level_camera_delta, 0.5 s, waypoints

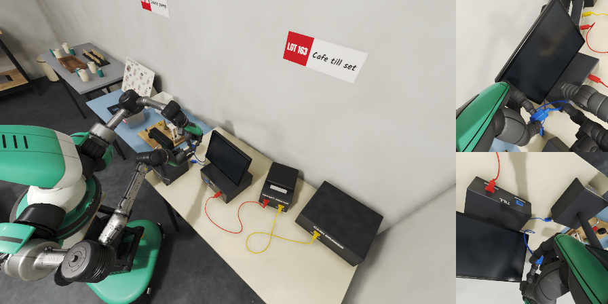R -142 661 602, 76 6 64, -28 93 24, 20, tips 15 22 124, 15 71 126, 6 43 74, -10 40 66, -21 39 60. L -152 697 678, -19 98 -5, -91 -20 -37, 0, tips 16 -37 123, 17 -58 125, 6 -45 62, -10 -43 56, -22 -42 51. Base. Camera 963, 2 74 68, 100 -2 0

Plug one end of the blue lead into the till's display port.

R500500500500500500499t500500500i500500500m500500500r500500500l500500500 L547467451520545514501t503485494i502516494m500500500r500500500l501501500 B500500500
